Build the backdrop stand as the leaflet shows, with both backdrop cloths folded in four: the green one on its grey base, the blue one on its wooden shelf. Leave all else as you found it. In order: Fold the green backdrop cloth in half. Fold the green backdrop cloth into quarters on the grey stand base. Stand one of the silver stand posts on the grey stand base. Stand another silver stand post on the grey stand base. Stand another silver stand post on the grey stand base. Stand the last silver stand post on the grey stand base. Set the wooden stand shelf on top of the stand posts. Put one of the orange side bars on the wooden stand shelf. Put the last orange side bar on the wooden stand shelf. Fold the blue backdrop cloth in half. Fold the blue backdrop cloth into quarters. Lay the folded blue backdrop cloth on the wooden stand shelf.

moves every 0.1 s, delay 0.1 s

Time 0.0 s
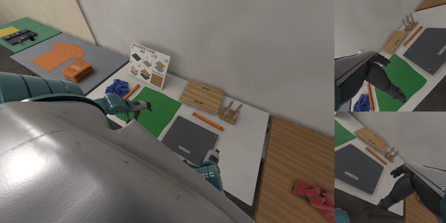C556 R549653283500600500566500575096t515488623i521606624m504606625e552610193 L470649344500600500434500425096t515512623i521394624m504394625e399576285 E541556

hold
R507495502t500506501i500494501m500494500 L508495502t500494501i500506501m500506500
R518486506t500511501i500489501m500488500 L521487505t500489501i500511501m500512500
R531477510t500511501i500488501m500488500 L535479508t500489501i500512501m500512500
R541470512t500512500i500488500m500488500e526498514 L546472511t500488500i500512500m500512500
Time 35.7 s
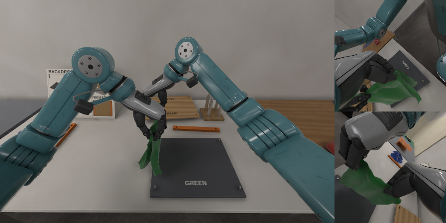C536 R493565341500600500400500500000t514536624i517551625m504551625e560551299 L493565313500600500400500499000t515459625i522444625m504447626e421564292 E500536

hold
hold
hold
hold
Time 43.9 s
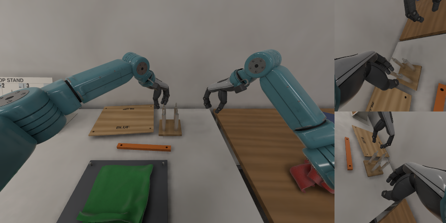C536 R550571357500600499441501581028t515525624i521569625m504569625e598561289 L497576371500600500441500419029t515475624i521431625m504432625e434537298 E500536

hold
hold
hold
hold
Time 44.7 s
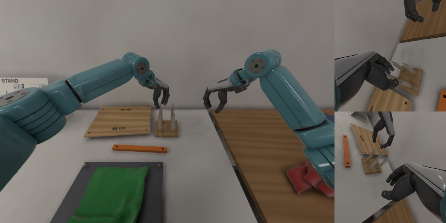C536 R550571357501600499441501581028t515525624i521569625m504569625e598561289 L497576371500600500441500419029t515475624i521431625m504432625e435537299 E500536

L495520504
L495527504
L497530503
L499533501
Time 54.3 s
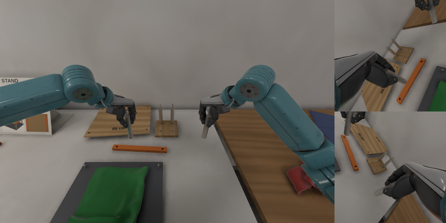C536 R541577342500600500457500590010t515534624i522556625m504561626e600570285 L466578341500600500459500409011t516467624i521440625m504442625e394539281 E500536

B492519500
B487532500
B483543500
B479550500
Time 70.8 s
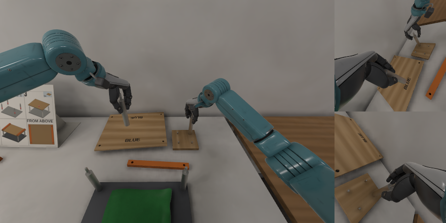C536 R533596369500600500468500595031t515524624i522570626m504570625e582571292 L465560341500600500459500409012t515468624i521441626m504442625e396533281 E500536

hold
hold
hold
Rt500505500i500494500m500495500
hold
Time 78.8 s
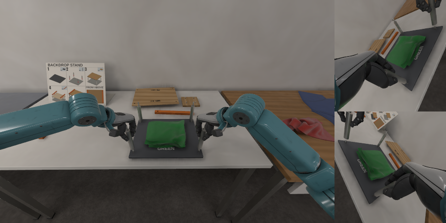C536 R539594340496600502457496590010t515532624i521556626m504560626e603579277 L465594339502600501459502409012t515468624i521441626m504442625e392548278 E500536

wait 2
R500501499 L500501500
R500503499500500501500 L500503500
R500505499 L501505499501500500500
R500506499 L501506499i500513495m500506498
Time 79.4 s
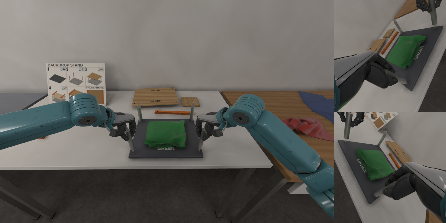C536 R539594340495600502457496590010t515532624i521556626m504560626e603580277 L465594340502600501459502409012t515468624i521441626m504442625e392548278 E500536

R500506500 L500506499
R500506500 L499506500
R500505500 L500505500
R500505500t501518494 L500505500
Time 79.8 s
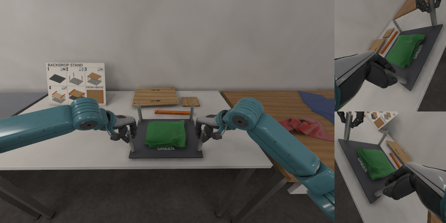C536 R539597340495600502457496590010t515532624i521556626m504560626e603581276 L465597339502600502459503409011t514468624i522441626m503442626e392550277 E500536

R500498500 L500500500
hold
hold
R500500500
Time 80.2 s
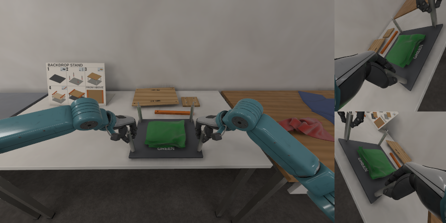C536 R539597340495600502457496590010t514532624i521556626m504560626e603581276 L465597339502600502459503409011t514468624i522441626m503442626e392550277 E500536

L500500500
hold
R500501501
R500503501
R500505500
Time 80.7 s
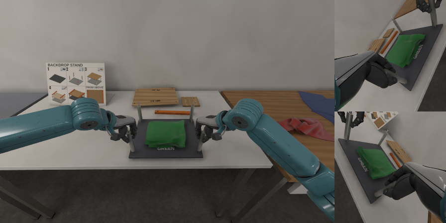C536 R539597340495600502457496590010t514532624i521556626m504560626e603581276 L465597339502600502459503409011t514468624i522441626m503442626e392550278 E500536

R501505500501500500500
R501505500 Lt503482494m501506497
R500506500
R500506500
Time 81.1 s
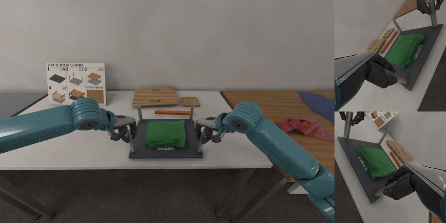C536 R539599340495600503457495590010t514532624i521556626m504560626e603582275 L465597340502600502459503409011t514468624i522441626m503442626e392550278 E500536

R500505500
R500503500
hold
hold
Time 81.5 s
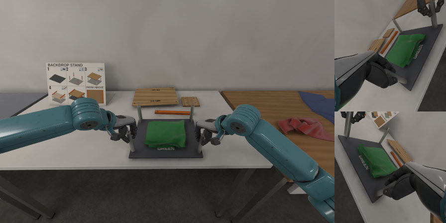C536 R539601341495600503457495590010t514532624i521556626m504560626e603583274 L465597340502600502459503409011t514468624i522441626m503442626e392550278 E500536

hold
L500498500
L500496500
L500494500
L500495500t504482494
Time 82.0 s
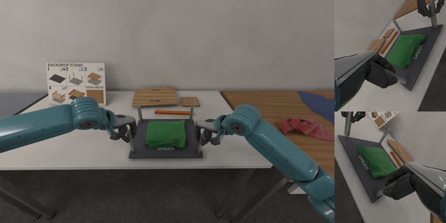C536 R539601340495600503457495590010t514532624i521556626m504560626e603583274 L465596339502600502459503409011t514468624i522441626m503442626e392550278 E500536

L500497500
Rt503518494m500491496
hold
hold
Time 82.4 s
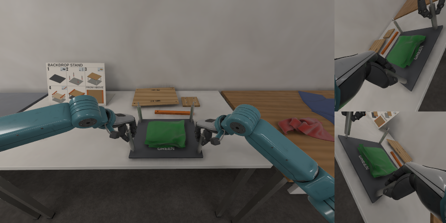C536 R539601340495600503457495590010t514532624i521556626m503560626e603583274 L465595339502600502459503409011t515468624i522441626m503442625e392549278 E500536

hold
hold
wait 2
L500501500500500501500
L500501500500500502500
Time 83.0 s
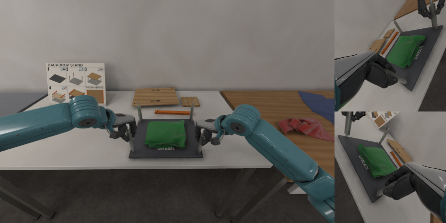C536 R539601340495600503457495590010t515532624i521555626m503559625e603583274 L465595339502600502459503409011t515468624i522441626m503442625e392549278 E500536

L500502500
L500504500
L500506499
L500506500
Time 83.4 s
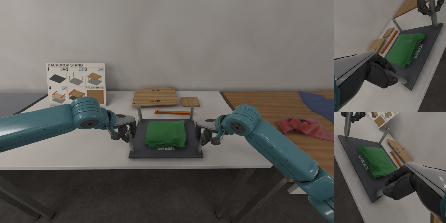C536 R539601340495600503457495590010t515532624i521555626m503559625e603583274 L465596339500600502459502409011t515468624i522441626m503442625e392549278 E500536

L500505500
L500505500
L500506500
L500506500
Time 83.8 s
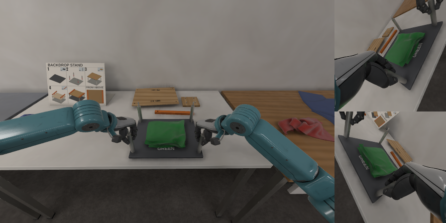C536 R539601340495600503457495590010t515532624i521555626m503559625e603583274 L465599339500600502459502409011t515468624i522441626m503442625e392551278 E500536

L500506500
L500506500
L500504500
Rt501518494i500489496
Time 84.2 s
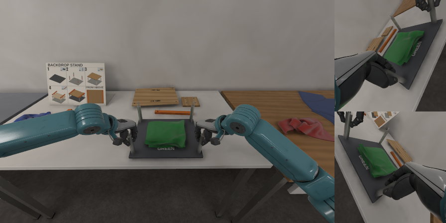C536 R539601340495600503457495590010t515532624i521555626m503559625e603583274 L465601339500600502459502409011t515468624i522441626m503442625e392552278 E500536

L500501500
hold
Ri498492496
Rt501509498i499496499m501496498 Lt501490498i499507498m501503499
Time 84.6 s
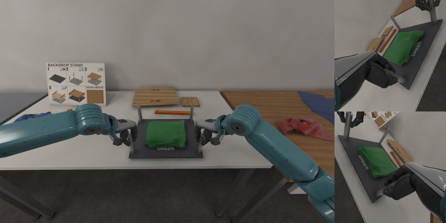C536 R539601341495600503457495590009t514532624i522554625m503560625e603583274 L465601339500600502459502409011t515468624i522441626m503442625e392552278 E500536

Rt501500500i500501500m500499500 Lt500501500i500501500m500501500
Rt500499500i501501500m500501500 Li500499500m500499500
Rt500498500i500501500m500501500 Lt500501500i500498500m500498500
Rt500498500i500502500m500502500 Lt500501500i500498500m500497500
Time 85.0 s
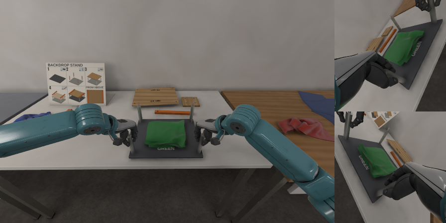C536 R539601341495600503457495590013t514531624i522555625m503561626e603583274 L465601339500600502459502409014t515470625i523440626m504441626e392552278 E500536

Rt500497500i500503500m500503500 Lt500502500i500497500m500497500
Rt500492500i500513499m500508499 Lt500508499i500490499m500490499
Rt501488500i499519499m501512499 Lt500513499i499486499m500486499
Rt501484500i499521500m501515500 L500500500t500516500i499483500m500485500
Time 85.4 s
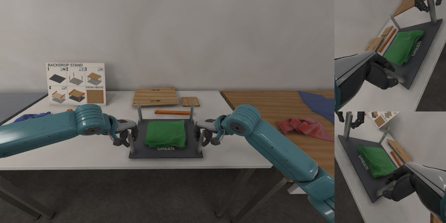C536 R539601340495600503457495590024t514525624i522563625m503567625e603583274 L465602339500600502459502409025t515474624i523433625m504434625e392552278 E500536

Rt501482500i499519500m501517500 Lt500518500i499483500m500483500
Rt500481500i500517500m501518500 Lt500518500i499483500m500482500
Rt500482500i500517500m500518500 Lt500518500i500483500m501480500
Rt500485500i500518500m500518500 Lt501515500i500486500m501481500
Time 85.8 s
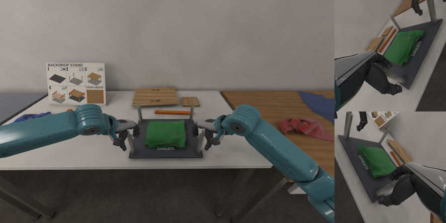C536 R539601340495600503457495590068t515504625i521587625m504588625e603583274 L465602339500600502459502409068t515495624i521412626m504413625e392552278 E500536

Rt500487498m500516500 Lt500514499i500486499m500484500
hold
Ri500504499 Li500495499
hold
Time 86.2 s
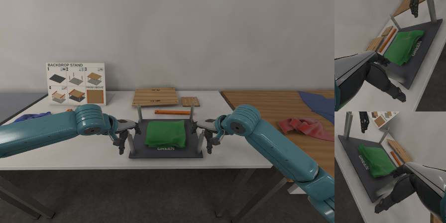C536 R539601340495600503457495590096t515489623i521603625m504606626e603583274 L465602339500600502459502409096t515511623i521395624m504394625e392552278 E500536

hold
hold
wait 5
R500494500 L500494500
R500484500 L500483500
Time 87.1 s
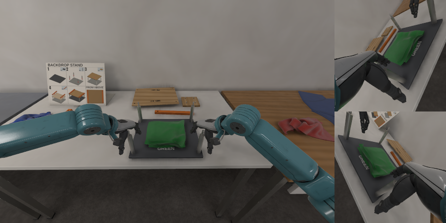C536 R539601340495600503457495590096t515488623i521606624m504606625e603583274 L465602339500600502459502409096t515512623i521395624m504394625e392552278 E500536

R500471500 L500471500
R500461500 L500462500
R500461500 L500461500e500480502
R500467500 L501466500e501481502
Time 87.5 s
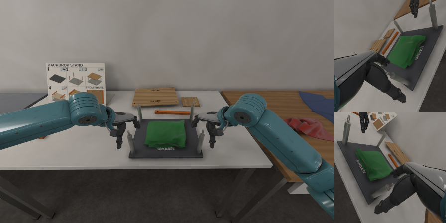C536 R539590341495600503457495590096t515488623i521606624m504606625e603578278 L465591339500600502459502409096t515512623i521395624m504394625e392548278 E500536

R500477500 L501477500
L500490500
hold
hold
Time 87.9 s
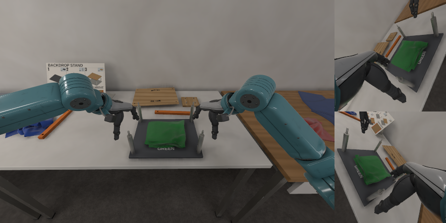C536 R539581341495600503457495590096t515488623i521606624m504606625e602574282 L465581339500600502459502409096t515512623i521395624m504394625e392542279 E500536

R500500500
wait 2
Li498500500m500512501
Li496500500m501543488
Li495500499m502559464
Li496500499m502545454
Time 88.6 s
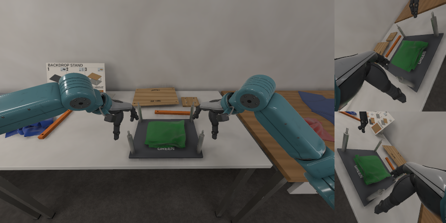C536 R539581341495600503457495590096t515488623i521606624m504606625e602574282 L465581339500600502459502409088t515512623i519395624m504423621e392542279 E500536

Lm502521465
Li499499500m501505484
Lm500502493
Lm500500495
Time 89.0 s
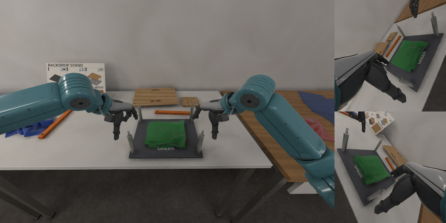C536 R539581341495600503457495590096t515488623i521606624m504606625e602574282 L465581339500600502459502409072t515512623i516394623m506456579e392542279 E500536

hold
Ri499500500m500496500
Ri497500500m500478496
Ri495500499m501452481
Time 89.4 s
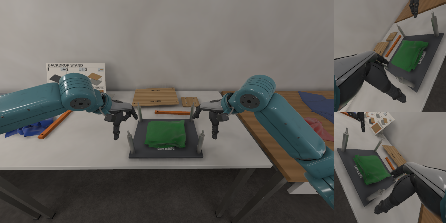C536 R539581341495600503457495590096t515488623i521606624m504604625e602574282 L465581339500600502459502409072t515512623i516394624m506456574e392542279 E500536

Rm502445458
Ri497500499m502462455
hold
hold
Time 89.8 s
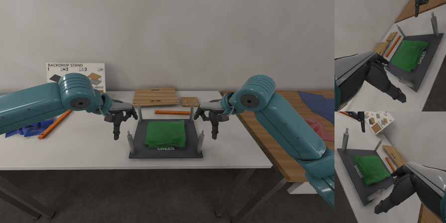C536 R539581341495600503457495590070t515488623i516602625m506545582e602574282 L465581339500600502459502409072t515512623i516394624m506456574e392542279 E500536

Rm500499496
hold
hold
R499499504499506503500t500512501i499495500 L497499502500493497500t500490501i499505501
R498498508497513507500t500517501i499490500 L494498504499486493500t500485502i499511502
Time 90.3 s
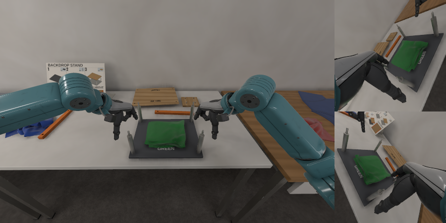C536 R539581341494600503458495591069t515489623i516601625m506543575e602574282 L465581339501600502460502408072t515512623i516394624m506456574e392542279 E500536

R496498511495519510500t500517501i500491500 L491498505497480489500t500485501i500511501
R495498513495523512500t500514501i500495499 L489498506496475487500t500488500i500512500
R495498514495525513500t500514500i500493499 L488498507497473486500t500490500i500511500
R495498514495526513500t500512500i500490499 L488497507497472485500t500488500i500512500
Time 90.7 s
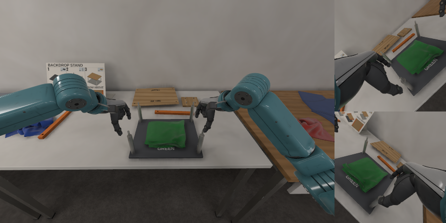C536 R537580346479598500487497599043t515508624i515590626m506543575e597575283 L462580342517599501492502400046t515494625i515409625m506456574e391544277 E500536

R495497513495526513500t500510500i500490500 L488498507497472485500t500487500i500513500
R495497513495526513500t500508500i500489500 L488498507497472485500t500490500i500512500e497501497
R495498513494526513500t500499500i500497500m500500499 L489498506496472485500t500496500i500507500
R494498514494526514500t501509498i501487498m500500497 L489497506496472486500t501495499i501508499m500500499
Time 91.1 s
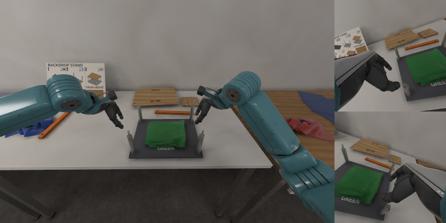C536 R534578351461592504525507597025t515521624i515577626m506543575e590577286 L457578345537593508533495406026t515481625i515424625m506456574e389545275 E500536

R494498513495526513500t500501500i500496500m500500499 L489498506496472486500t500501500i500502500m500501500
R494498512495525513500t500502500i500496500m500500501 L489498506497472485500t500500499m500500501
R494497513495525513500t500505499i500494499m500500501 L489498505497472485500t500489498i501511498m500500499
R494498513495526513500t501518496i502482496m500500497e482496506 L490498505496472486500t500498500i500502500m500499500
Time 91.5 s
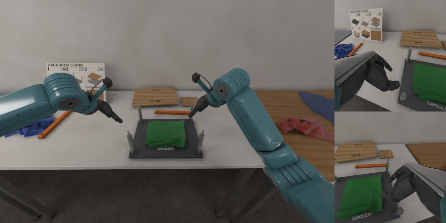C536 R531577357446583514556523579020t515523624i515572625m506543574e582578288 L453577348551584521565479427023t515480624i515428625m506457574e389547275 E500536

R494499512494526513500t500502500i500498500m500501500e490490507 L491498506496472486500t500494499i500506499m500500499
R494499512494526513500t499494502i499506502m500500501e496485509 L491498506497472486500t500504501i499495501m500500501
R493498512495526513500e498482510 L490499505497472485500e503500503
R493498512495526513500t500494501e498481509 L490498505496472485500
